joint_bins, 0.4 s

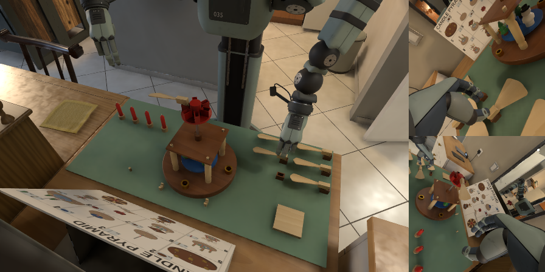R joints 140 51 58 107 53 -17 -61, 508 -199 303, 0 0 -100, 82 57 0, 31, tips 13 18 105, 20 61 105, 5 61 105, -9 34 56. L joints 136 34 4 123 9 25 -31, 475 284 80, 0 1 -100, -100 2 0, 21, tips 13 -23 105, 20 -56 105, 6 -57 105, -8 -34 55. Torso joints 729. Base. Camera 968 244 646, -61 -25 -75, -36 93 -2

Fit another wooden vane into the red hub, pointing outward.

128 128 128 128 128 128 128 98 128 128 128 128 128 128 128 128 128 128 128 128 117 135 128 125 122 135 118 67 128 128 128 128 128 128 128 128 128 128 128 128 128 128 128 128
